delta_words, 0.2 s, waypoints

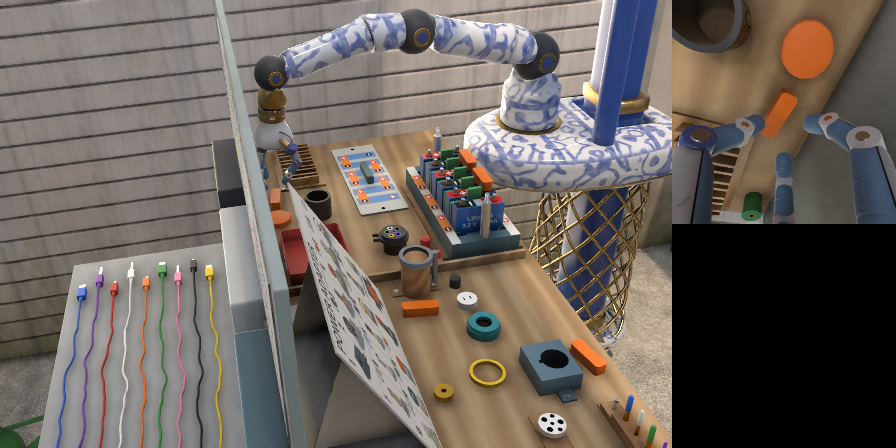R -187 773 1396, -10 99 -1, -99 -10 -5, 44, tips 0 -30 147, 26 15 147, -26 15 147. Base. Camera 838, -3 54 84, 100 5 0

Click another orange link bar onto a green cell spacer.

R left 1 down 19 tipright 1t500499500i500500500m500500500 B500500500
